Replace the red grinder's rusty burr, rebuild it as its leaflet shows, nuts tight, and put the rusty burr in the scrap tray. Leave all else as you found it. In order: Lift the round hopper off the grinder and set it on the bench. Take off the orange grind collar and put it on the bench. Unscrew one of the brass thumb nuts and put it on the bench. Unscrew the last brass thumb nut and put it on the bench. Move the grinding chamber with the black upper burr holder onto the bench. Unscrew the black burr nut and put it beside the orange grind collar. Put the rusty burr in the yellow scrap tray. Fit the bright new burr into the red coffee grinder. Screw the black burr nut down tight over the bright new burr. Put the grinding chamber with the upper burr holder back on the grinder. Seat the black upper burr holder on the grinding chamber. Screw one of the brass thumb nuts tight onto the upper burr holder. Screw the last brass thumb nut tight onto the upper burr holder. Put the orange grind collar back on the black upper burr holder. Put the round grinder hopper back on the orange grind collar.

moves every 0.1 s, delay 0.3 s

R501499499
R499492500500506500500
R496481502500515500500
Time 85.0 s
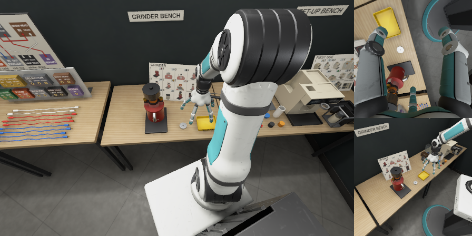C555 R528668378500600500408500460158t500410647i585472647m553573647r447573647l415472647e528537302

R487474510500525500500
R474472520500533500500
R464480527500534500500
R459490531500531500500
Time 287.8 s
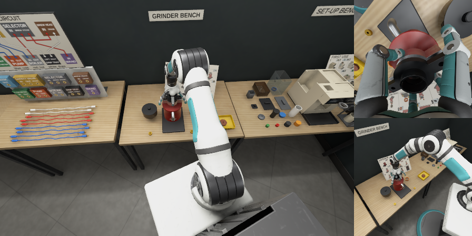C555 R491707431500600500493500600068t500458646i590471645m525536646r476533646l411471645e510581353

R501499500
R500503500
R500507500
R501507500
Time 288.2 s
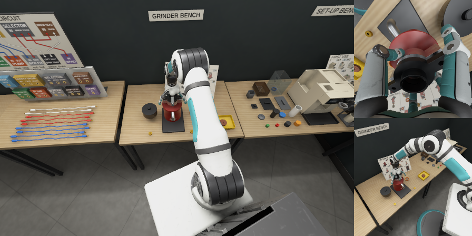C555 R491707432500600500496500600068t500458646i590471645m527535646r477533646l411471645e510581353

R501504500
hold
hold
hold
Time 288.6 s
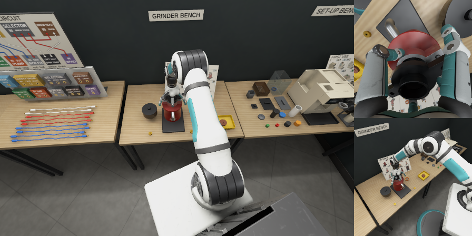C555 R491710432500600500496500600068t500458646i590471645m527535646r477533646l411471645e510583354

R501495499500499500500
R501491498500497500500
R500490498500497500500
R500491497500497500500
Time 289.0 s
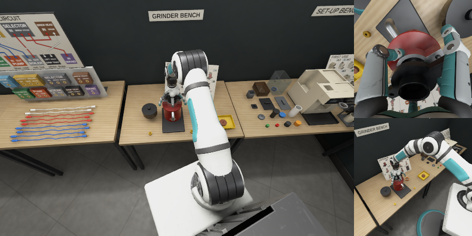C555 R491710432500600500495500600068t500458646i590471645m526535646r477533646l411471645e510583354

R501494497
Rt501531487m480471486
hold
R501498499
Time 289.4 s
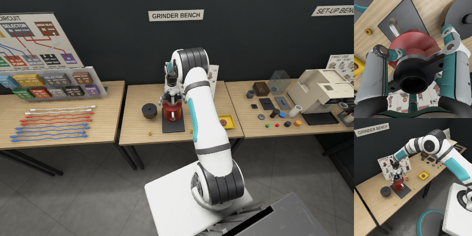C555 R491707431500600500491500600068t500459646i590471645m525536646r475533646l411471645e510581353

R501498499500502500500
R501498500500503500500
hold
hold
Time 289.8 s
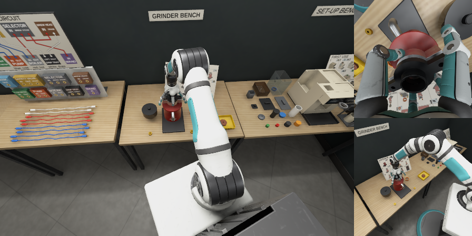C555 R491707431500600500491500600068t500459646i590471645m525536646r475533646l411471645e510581353

hold
hold
hold
R501498500500502500500
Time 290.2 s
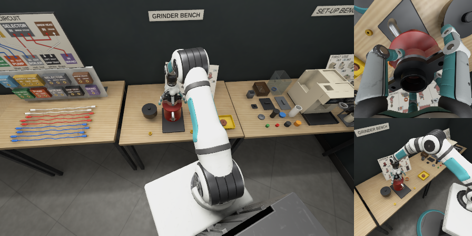C555 R491707431500600500493500600068t500459646i590471645m525536646r476533646l411471645e510581353

R501498501500504500500
hold
R501499500
R500504500
